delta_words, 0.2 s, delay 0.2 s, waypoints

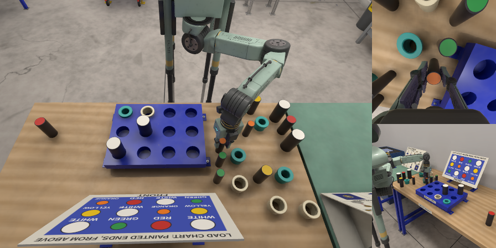R 161 695 364, 0 100 0, -96 0 -28, 29. Base. Camera 770, 3 84 54, 100 -3 0

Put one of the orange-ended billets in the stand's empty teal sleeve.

R left 20 up 60 away 10 ccw 1 close 10 B500500500
